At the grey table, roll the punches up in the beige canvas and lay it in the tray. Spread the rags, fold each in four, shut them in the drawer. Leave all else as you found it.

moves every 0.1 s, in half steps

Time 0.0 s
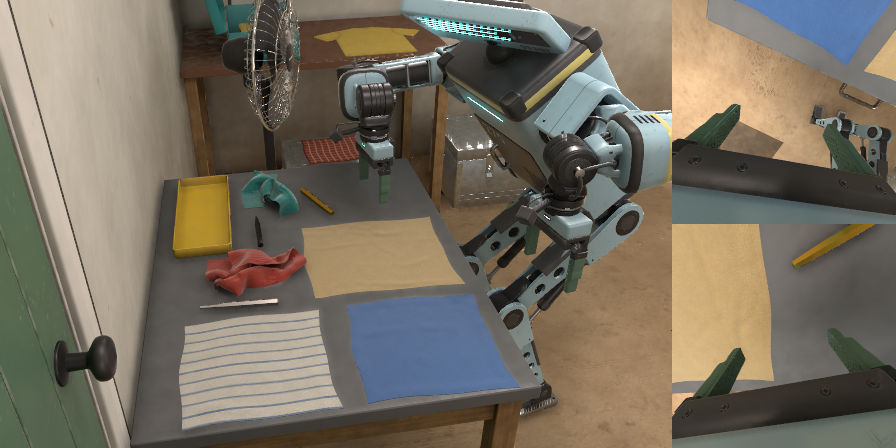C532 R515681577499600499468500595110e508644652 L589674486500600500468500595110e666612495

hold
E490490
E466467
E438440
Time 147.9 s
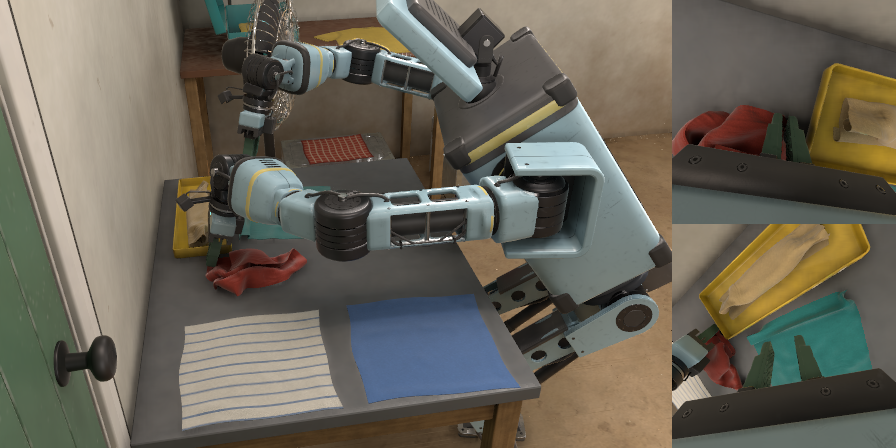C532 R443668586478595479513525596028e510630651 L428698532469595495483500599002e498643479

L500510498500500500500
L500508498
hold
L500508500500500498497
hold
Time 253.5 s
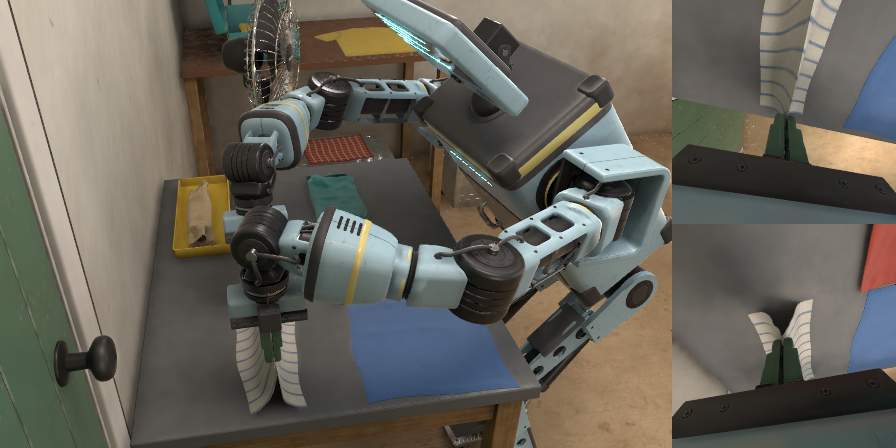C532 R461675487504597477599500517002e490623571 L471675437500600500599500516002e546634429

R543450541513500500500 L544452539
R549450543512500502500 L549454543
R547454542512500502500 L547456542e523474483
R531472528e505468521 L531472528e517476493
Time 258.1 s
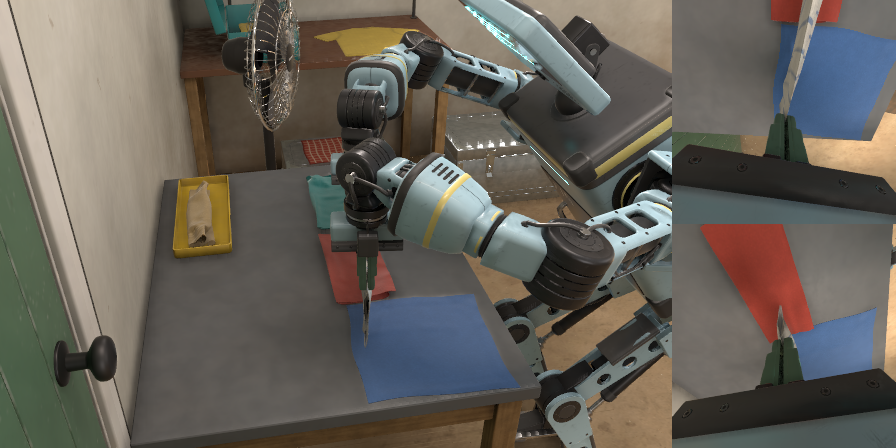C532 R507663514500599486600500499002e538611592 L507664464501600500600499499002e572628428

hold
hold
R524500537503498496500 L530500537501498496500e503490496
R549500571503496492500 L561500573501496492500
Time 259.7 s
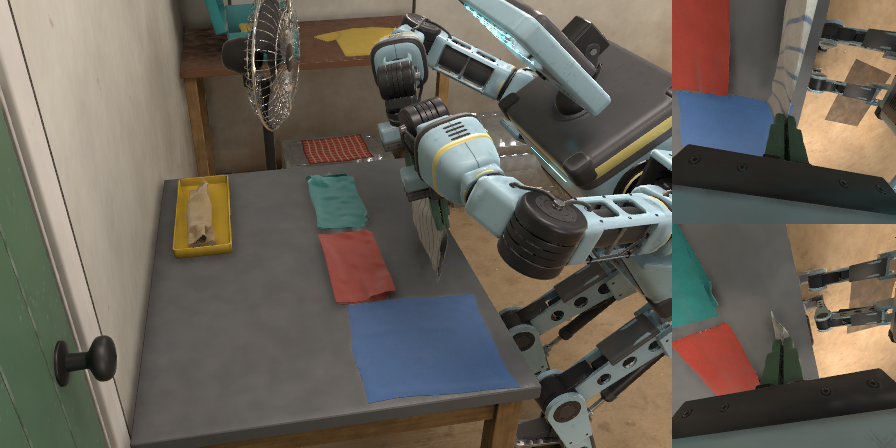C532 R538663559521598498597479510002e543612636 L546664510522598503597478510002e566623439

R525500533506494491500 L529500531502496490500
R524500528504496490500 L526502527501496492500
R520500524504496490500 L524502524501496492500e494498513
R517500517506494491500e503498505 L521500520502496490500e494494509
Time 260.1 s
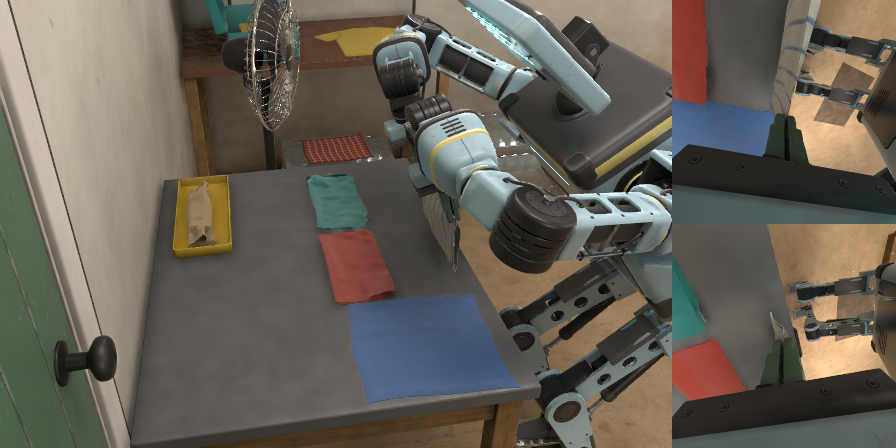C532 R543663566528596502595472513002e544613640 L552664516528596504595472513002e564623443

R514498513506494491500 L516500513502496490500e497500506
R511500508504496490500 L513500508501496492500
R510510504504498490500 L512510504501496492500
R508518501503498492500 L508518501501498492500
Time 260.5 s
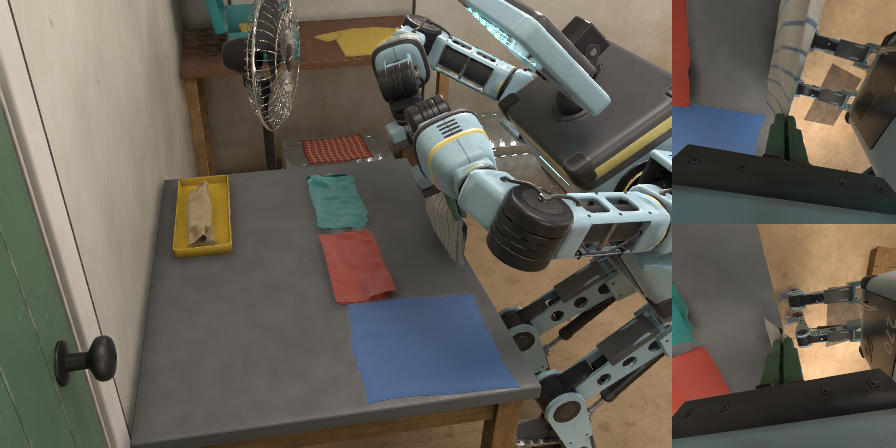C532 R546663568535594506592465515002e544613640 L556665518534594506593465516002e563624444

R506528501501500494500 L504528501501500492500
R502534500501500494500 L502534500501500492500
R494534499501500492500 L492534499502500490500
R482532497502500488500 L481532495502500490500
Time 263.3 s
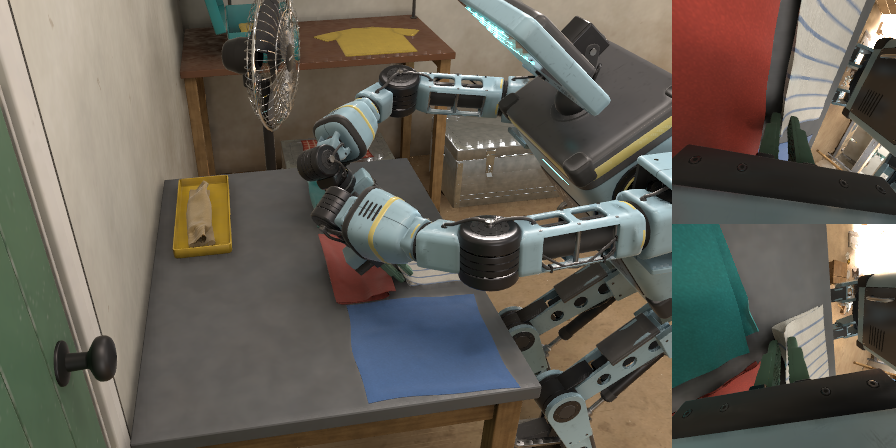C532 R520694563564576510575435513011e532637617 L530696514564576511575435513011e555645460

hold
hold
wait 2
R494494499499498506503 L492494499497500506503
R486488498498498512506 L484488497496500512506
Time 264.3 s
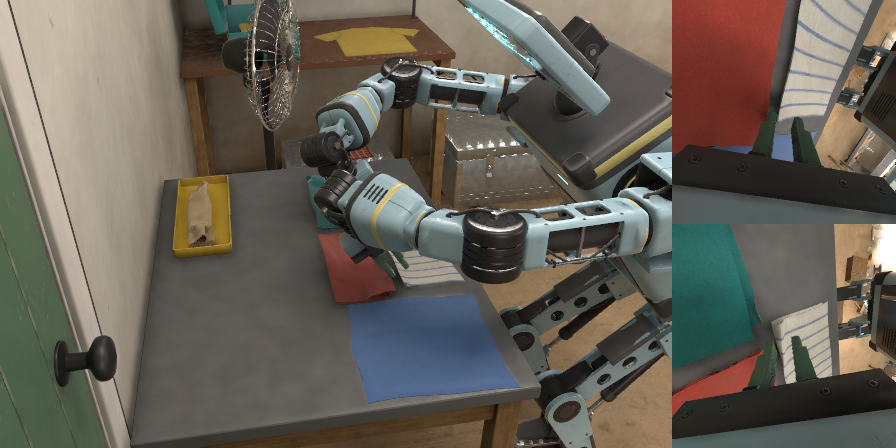C532 R517689561551585509584448515021e533631619 L526690511552585508584448515021e556639456

R502458440497500532500 L501460435495500532500
R506466428497500530500 L505466424495502530500e540458419
R509482424496500524500 L507480422496500524500e543472422
R510496427495500517503 L511492425497500518503e544488428
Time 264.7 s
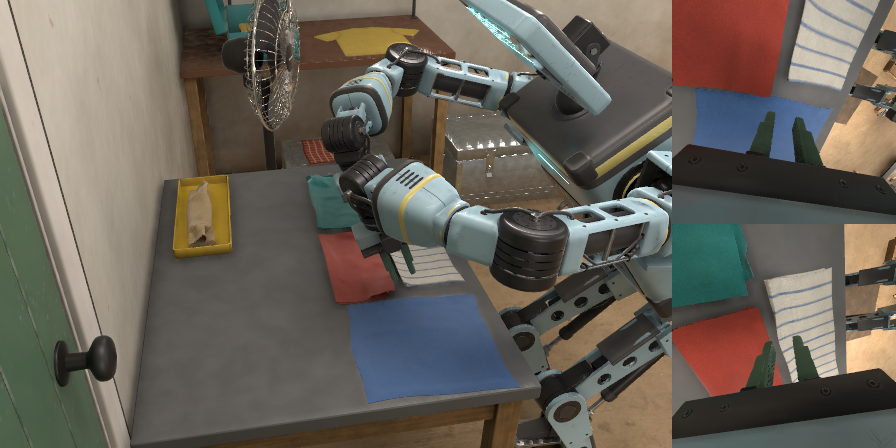C532 R518682546532595506593468516024e534622612 L527683496531595505593468516024e564631439

R512500427495500515500 L513500425498500514500e543494436
R512500427497500516500 L513500425498500514500e547496439
R515502423497500516500 L515502421498500514500e551498440
R515502419497500516503 L515502419498500514503e554500442
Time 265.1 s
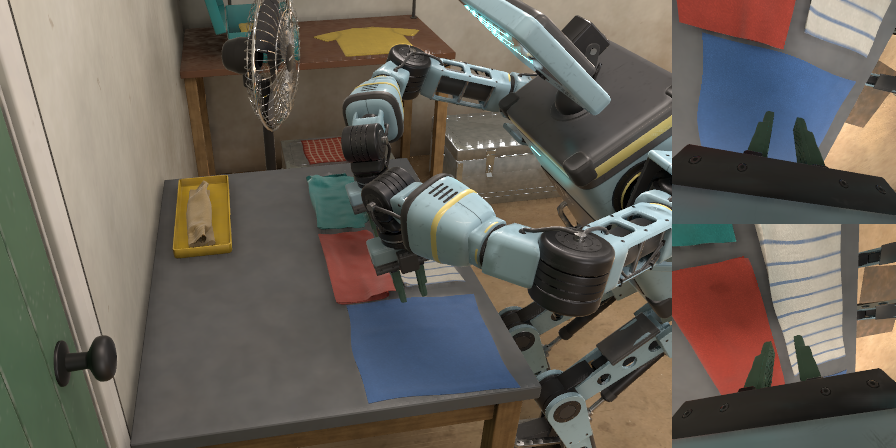C532 R521682530520598504596479517027e534620600 L530683479521598503596479516027e575630425

R517504420498500514500 L516504417498500514500e561504441
R518504418498500514500 L518504416497500516500e564502446
R520506414497500516500 L520506414496500513500
R522502416495500515500 L518504418498500514500
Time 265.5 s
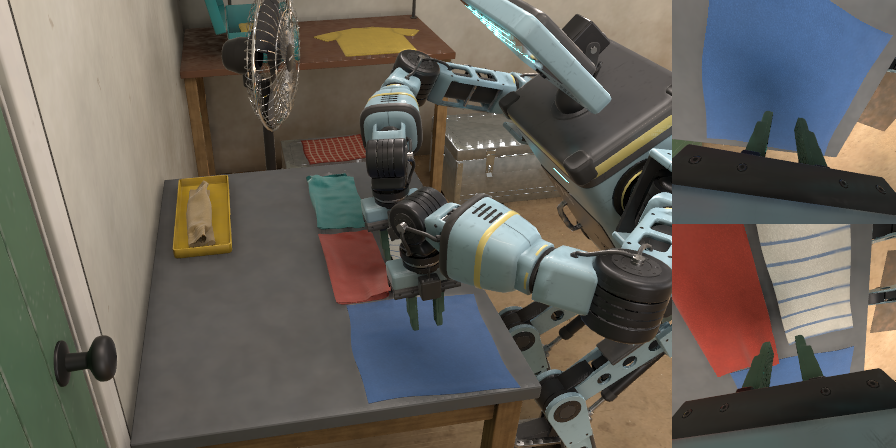C532 R524683514511599503598489517030e537619585 L533684463510599502598490517030e589631412

R514506450e509512461 L513506449499500508500
R503502484500500502500e497524491
R498500502500500502503e491526503 L498498500498500500503
R507502473499500506500e504516478 L507500473499500504500
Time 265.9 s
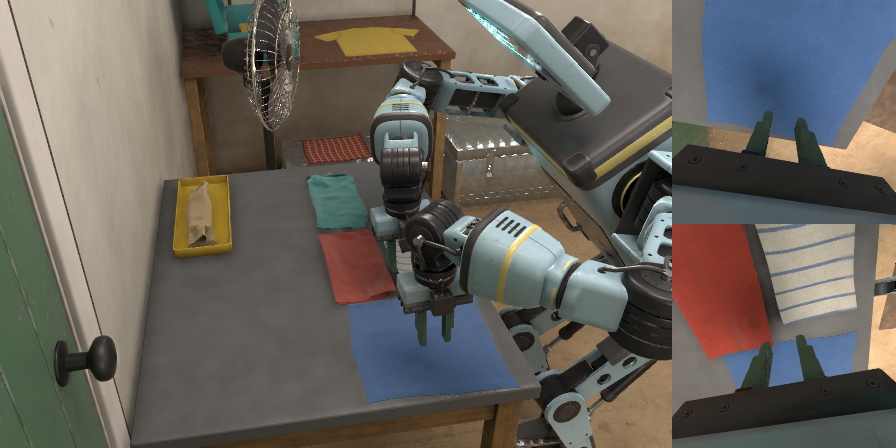C532 R527683505505600502598495517033e537623580 L535684454505600500598495517034e595633409

R521506433498500510500e518516442 L519508434498500510500
R523506437498500510500e517516448 L519510436498500510500
R509504473 L509504473
hold
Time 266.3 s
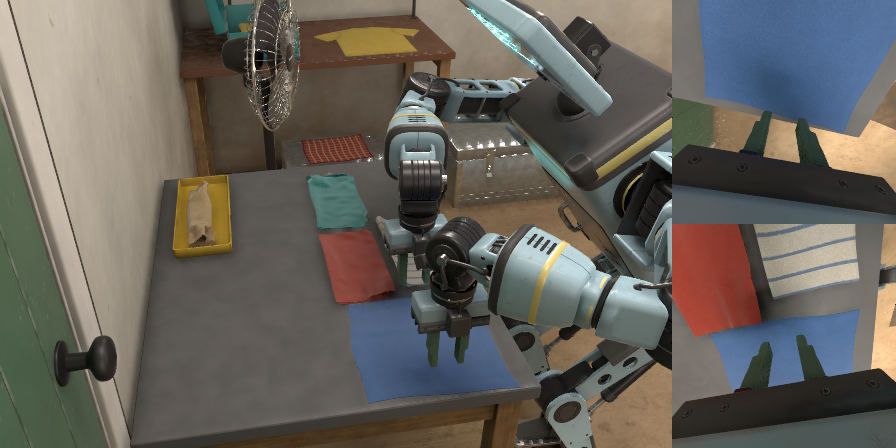C532 R530684494499600501599500517033e540625571 L538686443500600500599500517033e604634404

L497498504
hold
R502508498 L500510498
R500520500500498500500 L498522500
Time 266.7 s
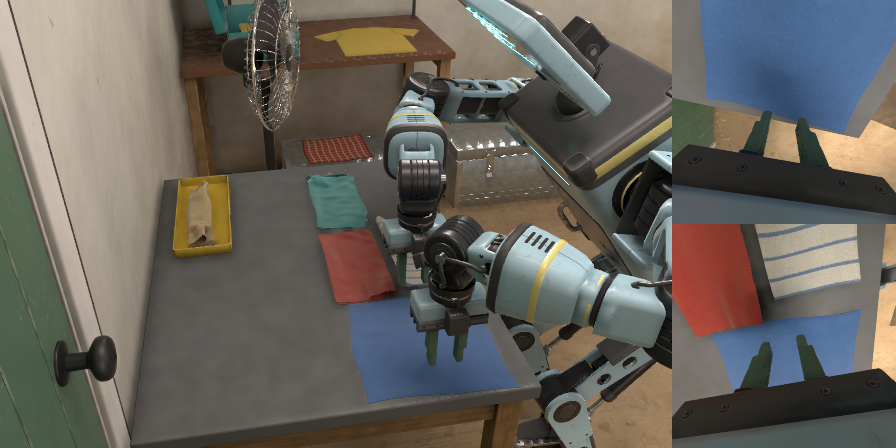C532 R530685495499600501599500517033e540626571 L538686444500600500599500517033e604634404

R500528500 L496528501500498500500
R500530500500498500500 L496530501500496500500
R500530500498496500500 L496530499e493502503
R500530500 L496528499500498500500
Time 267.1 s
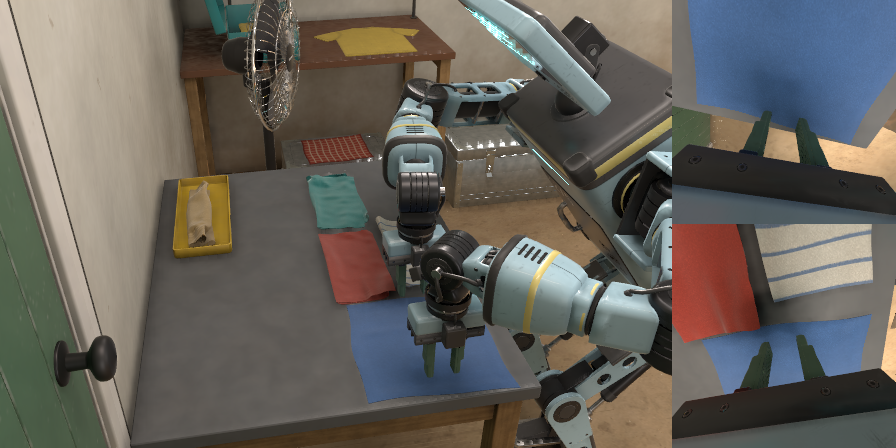C532 R530691494500600500598500519033e540629571 L537693444500600500598500519033e603636404

R500528500500498498500 L496526501
R500528500 L498530502500498500500
R500520500500498500500 L498522500
hold
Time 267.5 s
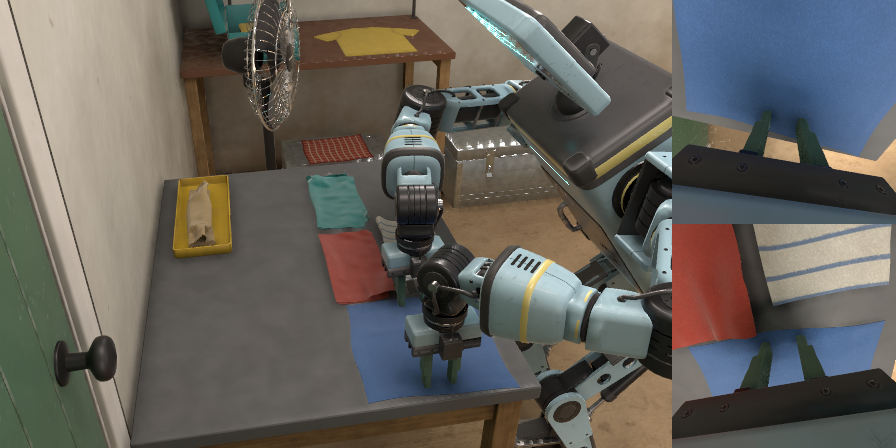C532 R530697494500600500598500520033e539632570 L536698444500600500598500520033e602638405

R500500500
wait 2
R500502500 L500502500
R502504500 L500504500
R502506500 L500506500
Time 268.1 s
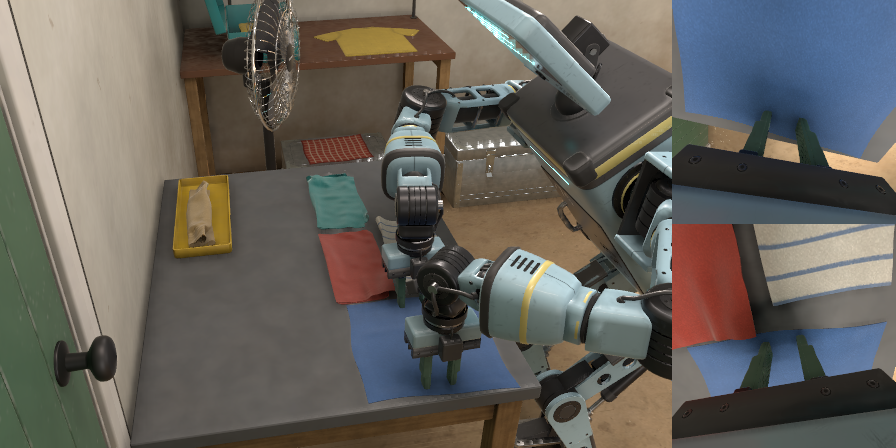C532 R530697494500600500598500521033e539633570 L536699444500600500598500520033e602638405

R500506500 L500506500
R500508500 L500508500
R500508500500500500496 L500508500502500498496
R500506500
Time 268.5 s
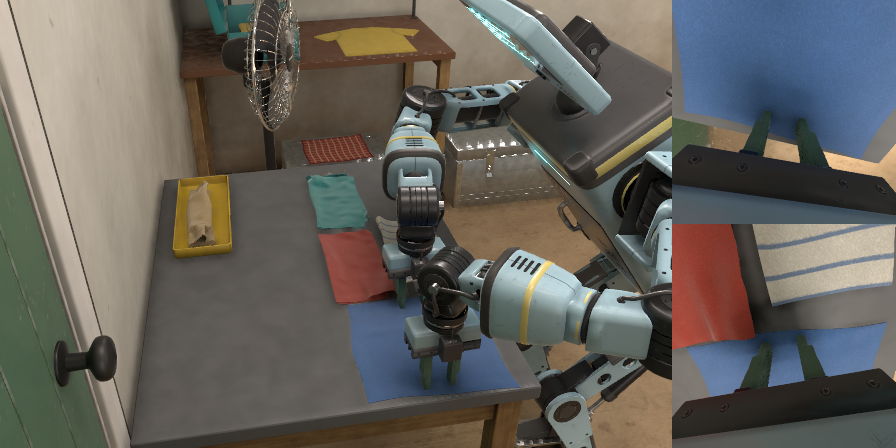C532 R530698494499600500598501520032e539633570 L536699444500600500598500520030e602638405

R500506500500500498496 L500508498500500500497
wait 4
L500506498
hold
R500508500
L502508498
R500506500
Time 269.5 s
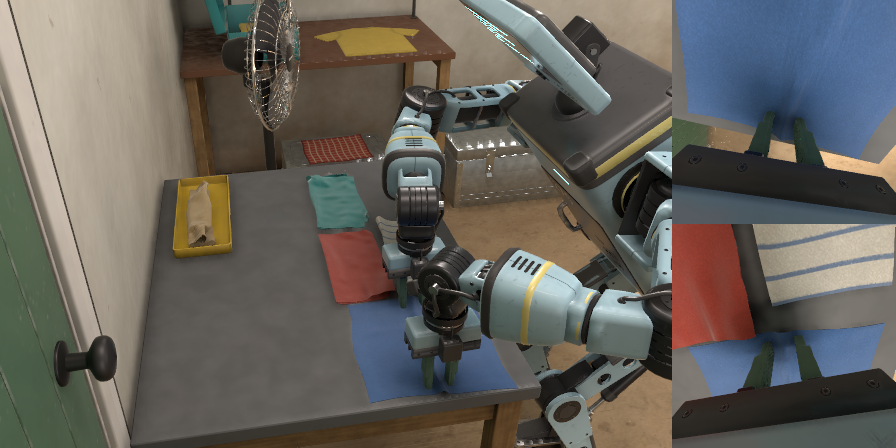C532 R530698494500600500598500520029e539633570 L536699444499600500598500520027e602638405

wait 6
R500508500
hold
R500506500
hold
hold
hold
hold
R500508500
hold
R500506500
hold
hold
hold
hold
R500508500
hold
R500506500
hold
hold
hold
R500508500
hold
R500506500
hold
hold
hold
R500508500
hold
R500506500
hold
hold
hold
R500508500500500500496 L500508498500500498497
hold
R500506502500500498497
hold
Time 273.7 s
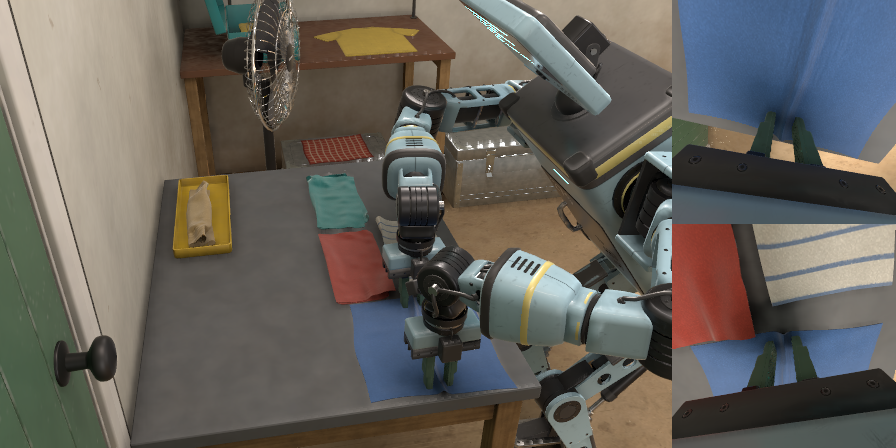C532 R530698494500600500598500521022e539633571 L536699444500600500598500520024e602638405

R500508500500500500497 L502510498500500500496
L502508498
R500506500 L502508498500500498497
hold
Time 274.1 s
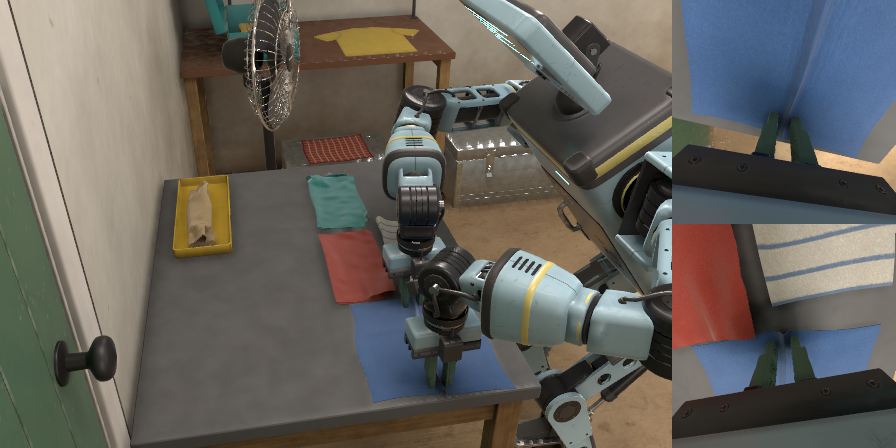C532 R530698494499600499598501521019e539633571 L536699444500600500598500520017e603638404

R500506502500500498496 L500508498498500498497
hold
R498508502500500500497
hold
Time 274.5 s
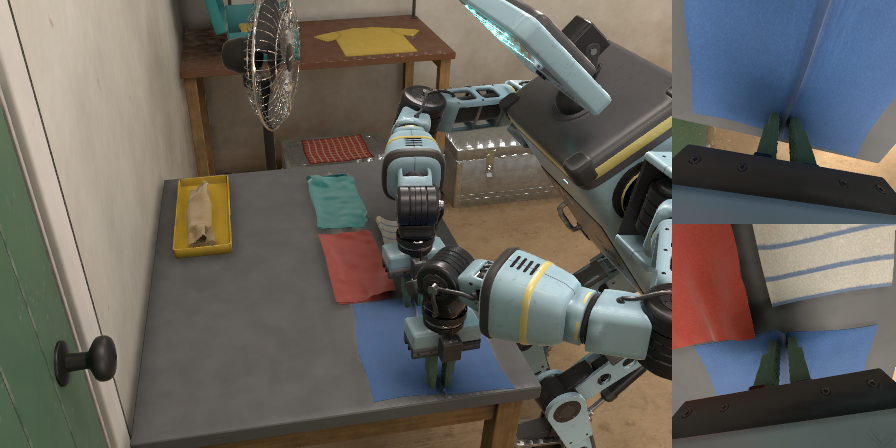C532 R530698495500600499598500521012e539633571 L536699444500600500598500520014e602638405

R500506500502502498497 L500508498500500500496
hold
R500508502500500500500 L502508498500500498497
hold
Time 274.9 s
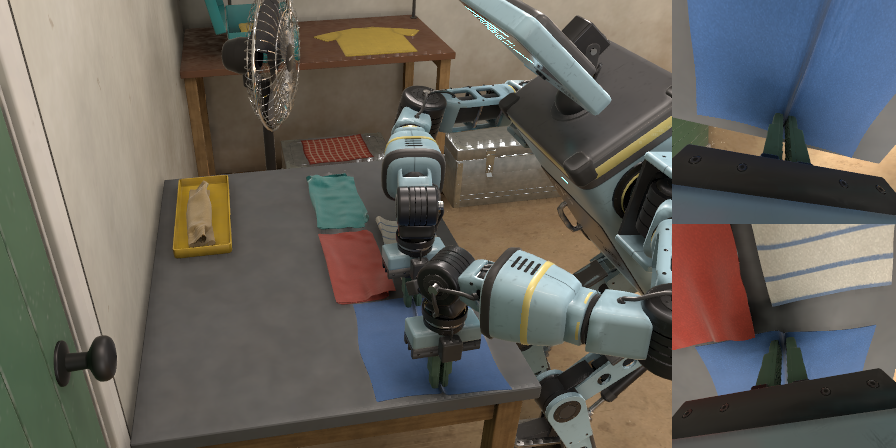C532 R530698495500600500598500520009e539633571 L536699444500600500598500520005e602638405

L500508498500500498505
hold
R498506500502500498497 L502508498500500500497
L502508498500500500497
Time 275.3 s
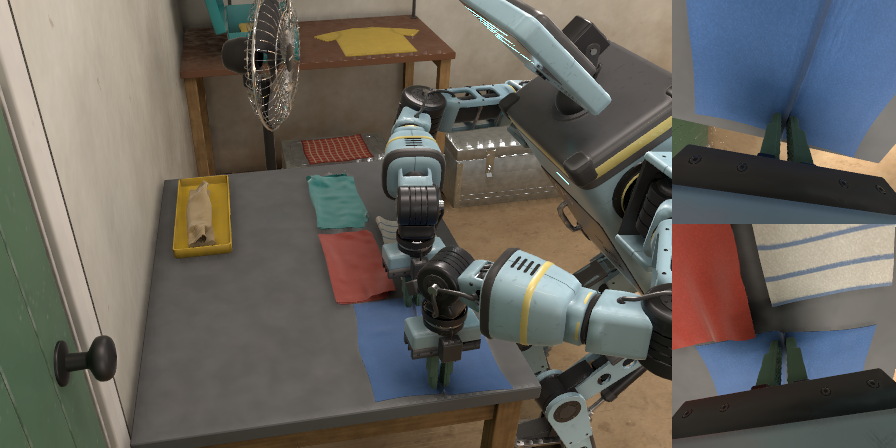C532 R530698494500600500598500520003e539633570 L536699444500600500598500520004e602638405

R500506502500500500504
R500508502
R500508502500500500497 L500508498500500498497
hold
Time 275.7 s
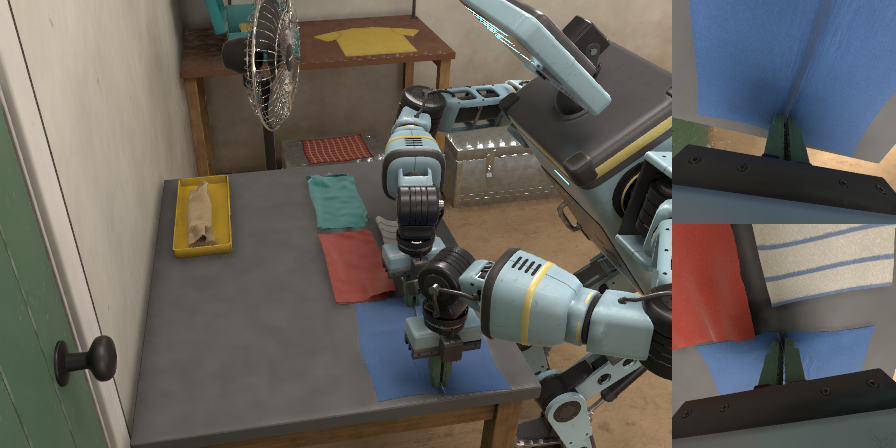C532 R530698495500600499598500520005e539633571 L536699444500600500598500520002e603638404

R498506502
hold
hold
R498508502 L501510496500500500505
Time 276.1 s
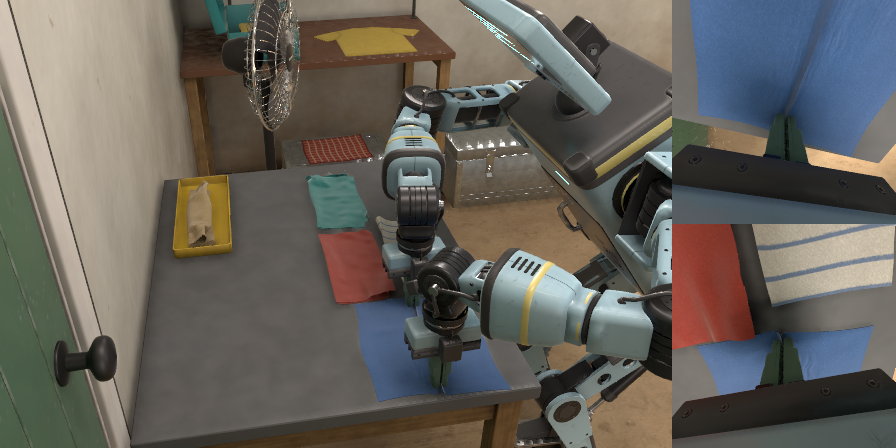C532 R530698495500600499598500520002e539633571 L536699444500600500598500520002e602638404

R498508502500500500505 L501508496
hold
hold
hold
R496488501496502499500 L501490496498500500500
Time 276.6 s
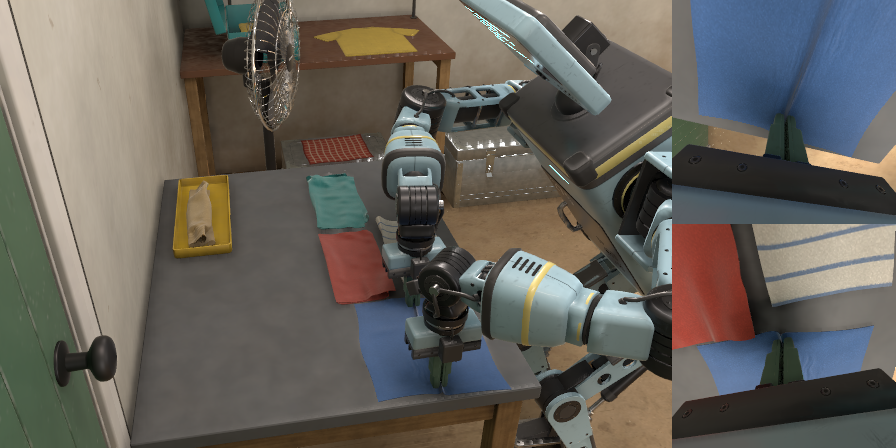C532 R530698495500600499598500521002e539633571 L536699444499600501598500520002e603638404

R494468501490504500500 L499470496498502502500
R490456498486504502500 L494456497497502504500
R488454498486504502500 L494452497497502504500
R486456498486502502500 L492454499499502504500
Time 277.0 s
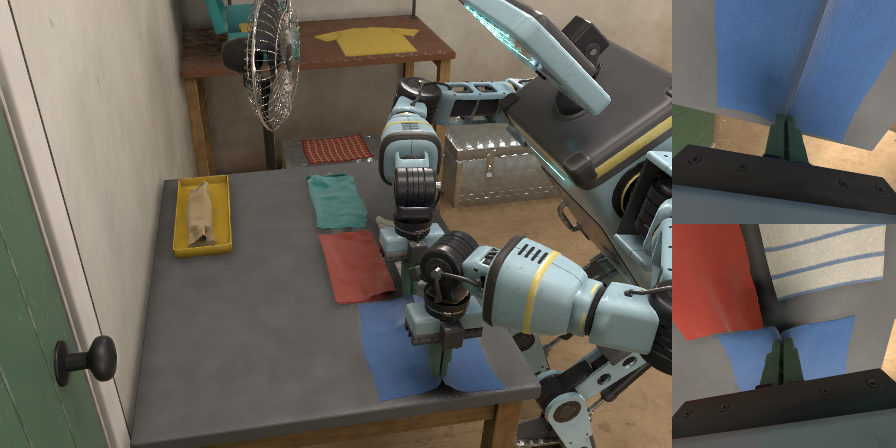C532 R528689494499599490598503518002e537629577 L536691443497600499598503518002e603636404

R484454497486502502500 L488454496499502504500
R480450497483500505500 L485452495497502508500
R474448496482498511500 L479448494496502513500
R468446495482498513500 L472444495497500516500e501476504
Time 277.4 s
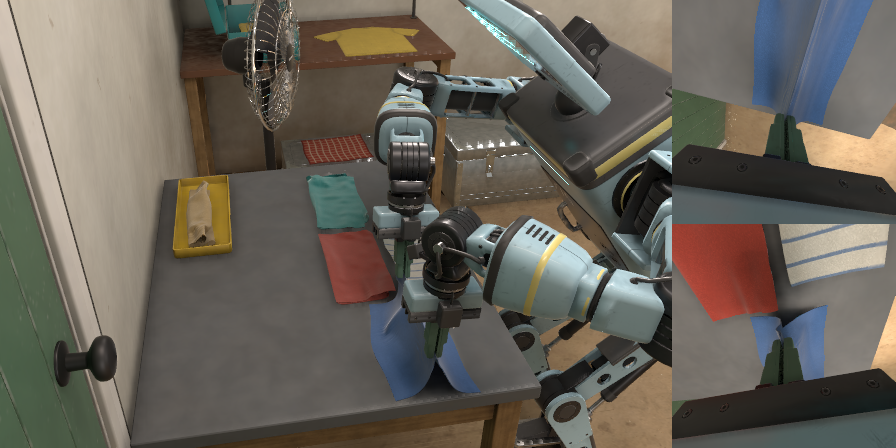C532 R524679493495597477598510517002e536625583 L532680442491600498598510517002e603633405

R463444494482498513500 L467444492497500516500
R459446493482498513500 L463446492497500516500
R461452493480498513500 L463454492497500516500
R464464494480496513500 L466464494497500516500
